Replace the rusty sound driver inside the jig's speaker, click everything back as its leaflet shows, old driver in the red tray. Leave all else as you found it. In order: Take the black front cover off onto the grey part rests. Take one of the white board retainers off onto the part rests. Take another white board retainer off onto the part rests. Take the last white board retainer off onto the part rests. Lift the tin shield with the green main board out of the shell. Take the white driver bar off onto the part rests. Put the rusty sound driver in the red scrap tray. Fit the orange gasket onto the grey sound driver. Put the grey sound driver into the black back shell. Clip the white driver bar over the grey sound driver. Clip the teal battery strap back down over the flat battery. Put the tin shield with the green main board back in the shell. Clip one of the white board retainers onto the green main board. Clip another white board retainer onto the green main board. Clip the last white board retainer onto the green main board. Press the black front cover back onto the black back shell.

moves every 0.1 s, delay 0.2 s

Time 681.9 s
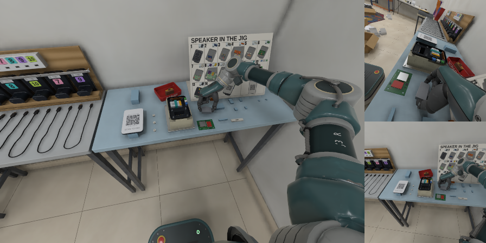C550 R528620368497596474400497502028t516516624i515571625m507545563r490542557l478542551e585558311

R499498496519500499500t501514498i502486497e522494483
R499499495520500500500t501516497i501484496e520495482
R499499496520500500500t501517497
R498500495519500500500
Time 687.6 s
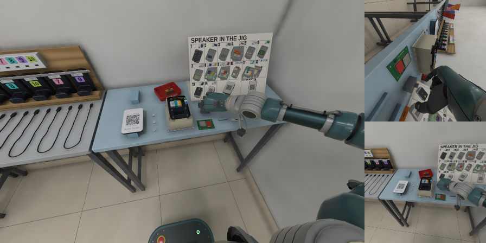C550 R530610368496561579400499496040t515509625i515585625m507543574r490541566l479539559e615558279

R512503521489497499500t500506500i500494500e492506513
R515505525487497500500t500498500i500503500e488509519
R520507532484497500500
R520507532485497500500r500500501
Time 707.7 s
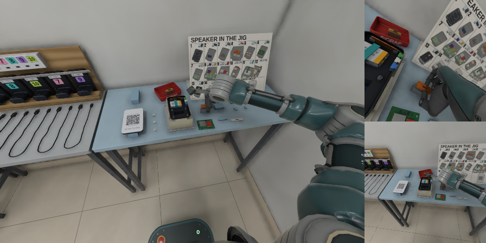C550 R529618369500600502503498600004t518533605i519559607m506545563r490542556l478541551e600566299

R500503498
R500500499
R500498499
R499496499
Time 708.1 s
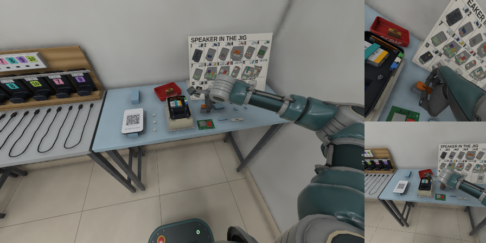C550 R529618369500600502503498600004t518534605i519559607m506545563r490542556l478541551e600566299

R499495498
R499493498
R499494499
hold
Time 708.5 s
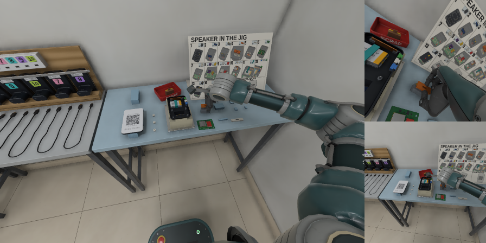C550 R529617368500600501503499600004t517533606i519560608m506545563r490542556l478541551e600566299

hold
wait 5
R500501499
R501502500
R501503500
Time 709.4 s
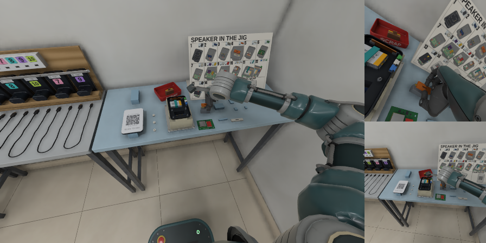C550 R529616368500600501503499600004t517533606i519560608m506545563r490542556l478541551e600565299

R500503499
R499503498
R499503499
R499502499
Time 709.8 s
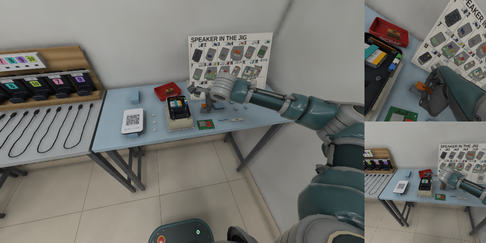C550 R530617369500600501503499600004t517533606i519560608m506545563r490542556l478541551e600566299

R499502499
hold
hold
hold
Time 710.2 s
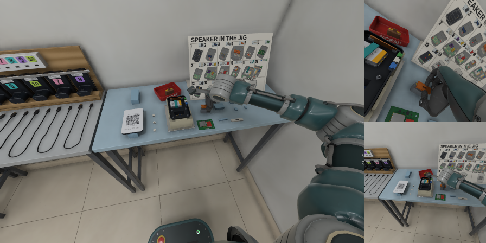C550 R530618369500600501503499600004t517533606i519560608m506545563r490542556l478541551e600566299

R499501499t502506497i501492496r500501500
R499502499
hold
hold
hold
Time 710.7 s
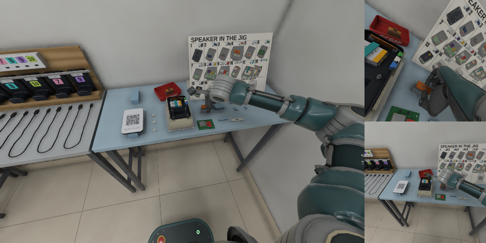C550 R530619369500600501503499600004t518533606i518560608m506545563r490543556l478541551e600566299

hold
R500501499
R500502499
R500502499
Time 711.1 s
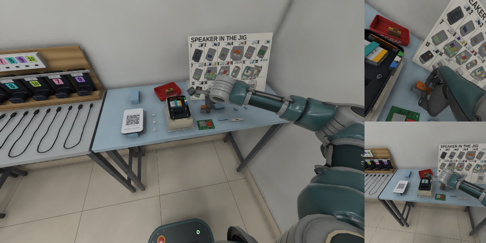C550 R530619369500600501503499600004t519533606i518560608m506545563r490543556l478541551e600567299

R499502499
hold
hold
hold
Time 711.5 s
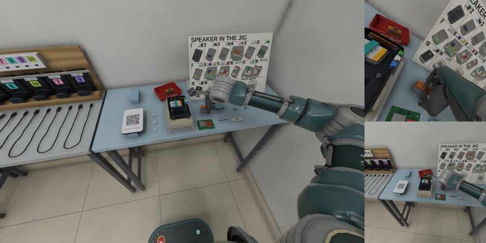C550 R530620369500600502503498600004t519533606i518560608m506545563r490543556l478541551e600567299

Rt500503499i501496499
Rt500501500i500499500
Rt500499500i500501500
Rt500498500i500502500
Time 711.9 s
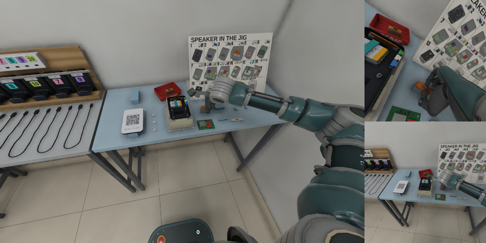C550 R530620369500600502503498600004t519533606i518560608m506545563r490543556l478541551e600567299

Rt500497499i500502499
Rt500497500i500502500
Rt499496500i499505500m500499504r500499502l500500502
Rt499498500i499504500m500500506r500498506l500499503
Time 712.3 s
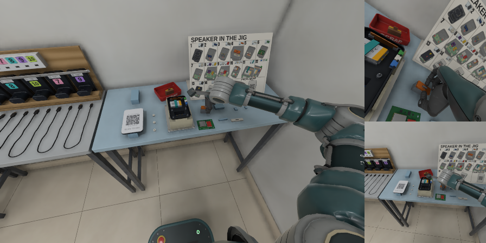C550 R530620369500600501503499600007t519531606i518562608m506545563r490543556l478541551e600567299

Rt499499500m500500506r500499505l501498506
Rm500500506r500499503
R499498499m500499505r500500502l500500503
R499496499r500500502l500500502
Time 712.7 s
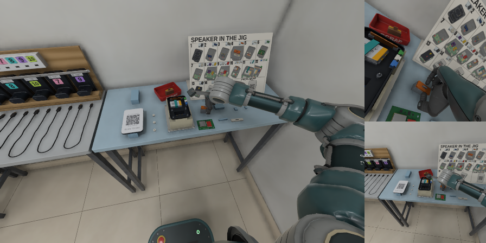C550 R530620369500600501503499600013t518528606i517566608m506544568r490541561l478540554e600567299

R499492499m500500502r500500502l500500502
R500490499r500500502
R499488499500502500500t500505500i501495500r500499503l501500501
R498487499501505500500m500500501e498494503
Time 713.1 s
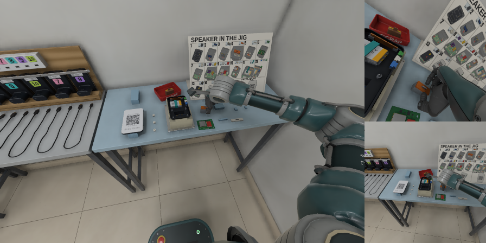C550 R530619369500600501503499600012t518528606i517567608m506543573r490541563l478539558e600567299

R497488498502506500500i501495500
R497492498502506500500i500495500
R498496498501504500500
Rt500501500i500498500
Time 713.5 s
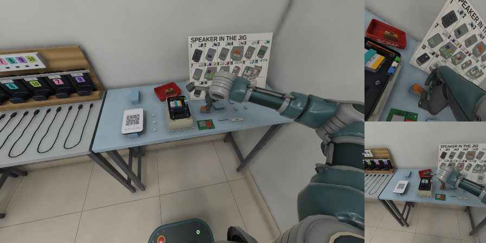C550 R529615369500600503508497600006t518532606i518562608m506543574r490540566l479539559e599565299

R499498499500501499500t500502500
Rt500502499i501496498m500500499r500500499
Rt500501500i500499500m499500500r500501500
Rt500502499i500497499m500500499
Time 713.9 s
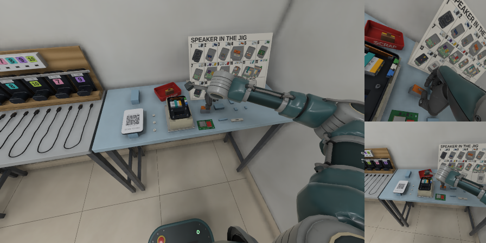C550 R529614368500600503512496599002t518534606i518559608m506543574r490540566l479539559e598565300

Rt500500501i500502501m500500501r500500501
hold
Rt500500501
hold
hold
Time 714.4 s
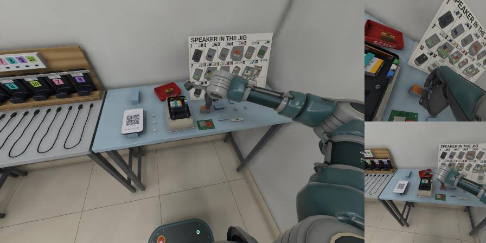C550 R529614368501600503512497599001t518535607i519558608m506543575r490540567l479539559e598565300

R499507500500505500500
R499513500500509501500
R498515499500508501500
R500511499
hold
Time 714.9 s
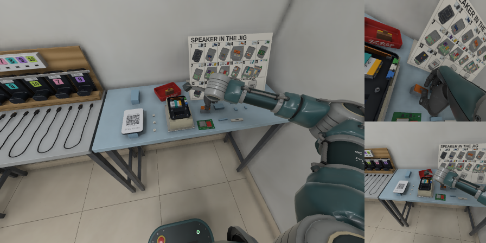C550 R529617369500600503520497598000t518535607i519559608m506543575r490540567l479539559e597566301

R500502499
hold
hold
Ri499500500
hold
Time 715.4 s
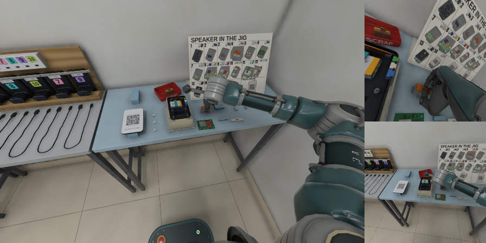C550 R529619369500600504521497598000t518536606i518558608m506543575r490540567l479539559e597567302

R499500499
Rt500504500i501495500
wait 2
Rt500503500i500496500
Rt500500499i500498499m500500499r500500499
Rt501503497i501495497m500500497r500500497l500500498
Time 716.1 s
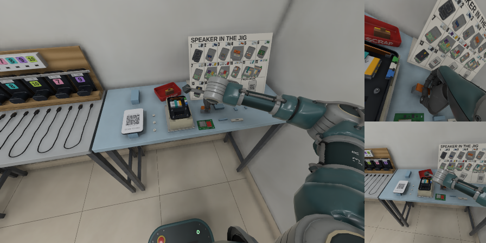C550 R529619369500600503521497598000t518539606i519555608m506543575r490540567l479539559e596567302

Rt501507495i501493495
Rt501508495i501493495m500500497r500500497l500500497
Rt501508496i502492496m500500497r500500497
Rm500500497r500500497l501501498
